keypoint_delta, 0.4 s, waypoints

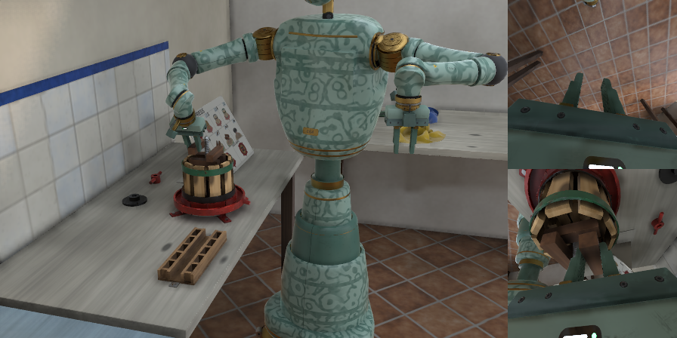R -216 587 1785, 12 90 41, -96 0 29, 25. L 409 495 1452, 0 100 1, 100 0 -8, 32. Base. Camera 821, -1 35 94, 100 2 0

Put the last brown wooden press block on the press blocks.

R506515500491499503510499497 L500500500500500500500500500 B500500500
